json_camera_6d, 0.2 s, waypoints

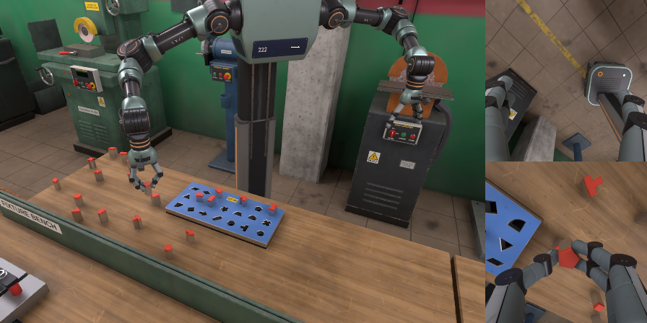R -319 78 1043, -1 85 53, -97 12 -22, 13, tips 0 -15 145, 12 15 147, -12 14 146. L 664 -162 1279, 0 85 53, -94 17 -28, 126, tips 0 75 145, 12 -74 147, -12 -74 147. Base. Camera 730, 0 -85 -53
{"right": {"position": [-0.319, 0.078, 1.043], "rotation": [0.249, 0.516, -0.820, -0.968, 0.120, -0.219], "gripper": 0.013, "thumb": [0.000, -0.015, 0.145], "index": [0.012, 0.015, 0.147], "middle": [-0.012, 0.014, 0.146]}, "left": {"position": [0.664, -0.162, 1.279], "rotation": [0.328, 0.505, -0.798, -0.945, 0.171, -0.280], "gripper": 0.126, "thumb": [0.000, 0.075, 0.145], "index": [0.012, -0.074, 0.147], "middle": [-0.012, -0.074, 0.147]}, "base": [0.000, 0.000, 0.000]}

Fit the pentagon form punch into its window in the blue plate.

{"right": {"position": [-0.254, 0.079, 1.040], "rotation": [0.283, 0.514, -0.810, -0.959, 0.145, -0.243], "gripper": 0.000, "thumb": [0.000, -0.004, 0.141], "index": [0.012, 0.006, 0.144], "middle": [-0.012, 0.007, 0.143]}, "left": {"position": [0.663, -0.162, 1.280], "rotation": [0.328, 0.506, -0.798, -0.945, 0.170, -0.281], "gripper": 0.126, "thumb": [0.000, 0.075, 0.145], "index": [0.012, -0.074, 0.147], "middle": [-0.012, -0.074, 0.147]}, "base": [0.000, 0.000, 0.000]}
